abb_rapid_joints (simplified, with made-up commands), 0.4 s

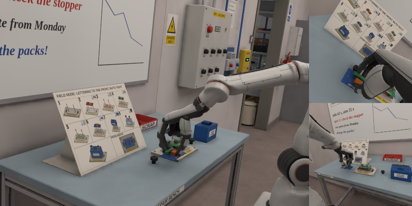R joints -33 -16 123 -41 51 34, 480 214 74, 0 0 -100, 100 2 0, 34, tips 21 42 177, 32 97 177, 5 97 177, -14 57 94, -31 55 84. Torso joints 358. Base. Camera -67 1358 513, 48 -85 -21, -85 -51 10
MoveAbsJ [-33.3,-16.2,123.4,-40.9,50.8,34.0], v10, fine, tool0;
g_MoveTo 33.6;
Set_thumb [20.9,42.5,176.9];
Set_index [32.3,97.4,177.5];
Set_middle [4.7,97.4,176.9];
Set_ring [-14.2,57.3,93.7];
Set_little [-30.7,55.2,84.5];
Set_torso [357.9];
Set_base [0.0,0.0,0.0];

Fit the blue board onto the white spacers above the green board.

MoveAbsJ [-21.4,-18.1,116.1,-31.8,56.2,13.2], v300, fine, tool0;
g_MoveTo 18.9;
Set_thumb [21.0,56.4,173.6];
Set_index [31.8,91.0,176.4];
Set_middle [5.0,91.4,175.0];
Set_ring [-14.3,57.5,93.5];
Set_little [-30.1,55.2,84.4];
